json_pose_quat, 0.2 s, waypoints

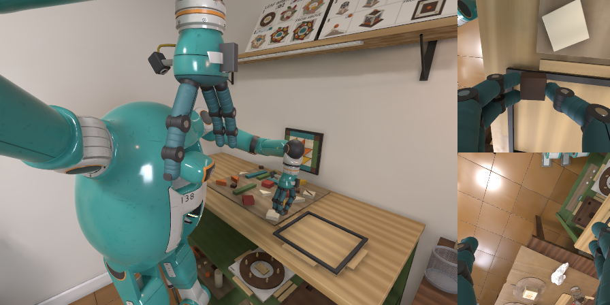R 327 -250 452, 0 0 -100, 0 100 0, 126, tips 0 -75 146, 12 74 147, -12 74 147. L 376 252 90, -8 -13 -99, 45 88 -15, 25, tips 0 20 145, 12 -22 146, -12 -22 146. Base. Camera 472 -506 534, -38 88 -28, 92 39 0
{"right": {"position": [0.327, -0.250, 0.452], "rotation": [0.000, 0.001, 1.000, 0.000], "gripper": 0.126, "thumb": [0.000, -0.075, 0.146], "index": [0.012, 0.074, 0.147], "middle": [-0.012, 0.074, 0.147]}, "left": {"position": [0.376, 0.252, 0.090], "rotation": [0.022, -0.232, -0.970, 0.071], "gripper": 0.025, "thumb": [0.000, 0.020, 0.145], "index": [0.012, -0.022, 0.146], "middle": [-0.012, -0.022, 0.146]}, "base": [0.000, 0.000, 0.000]}

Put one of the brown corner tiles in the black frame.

{"right": {"position": [0.327, -0.249, 0.450], "rotation": [0.002, 0.001, 1.000, 0.002]}, "left": {"position": [0.381, 0.213, 0.087], "rotation": [0.021, -0.219, -0.973, 0.071], "gripper": 0.011, "thumb": [0.000, 0.010, 0.142], "index": [0.012, -0.013, 0.144], "middle": [-0.012, -0.013, 0.144]}}
